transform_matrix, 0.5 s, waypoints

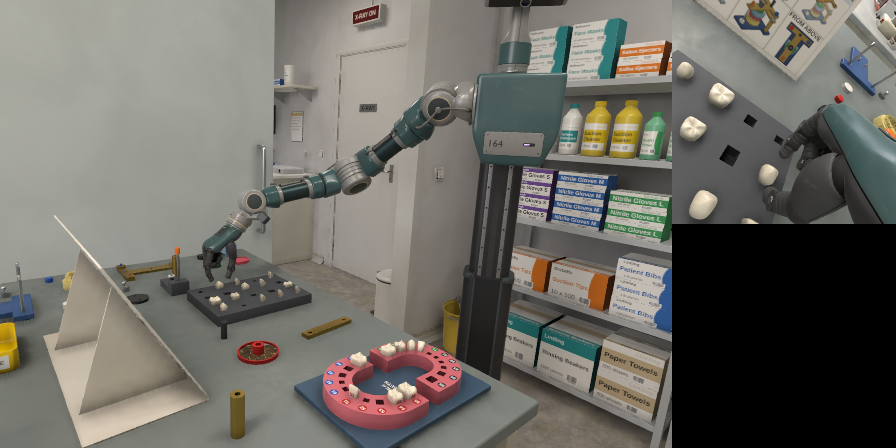R 325 -691 63, 1 0 -100, 87 -49 1, 20, tips 15 22 124, 15 71 125, 6 44 74, -10 40 66, -22 39 59. Base. Camera 1257 -6 459, -92 -34 -21, -36 93 4
matrix: 0.492 0.871 0.012 0.325 0.871 -0.492 0.000 -0.691 0.005 0.011 -1.000 0.063; gripper: 0.020; thumb: 0.015 0.022 0.124; index: 0.015 0.071 0.125; middle: 0.006 0.044 0.074; ring: -0.010 0.040 0.066; little: -0.022 0.039 0.059
base: 0.000 0.000 0.000

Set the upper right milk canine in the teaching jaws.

matrix: 0.488 0.873 0.009 0.325 0.873 -0.488 0.000 -0.693 0.004 0.007 -1.000 0.040; thumb: 0.015 0.023 0.124
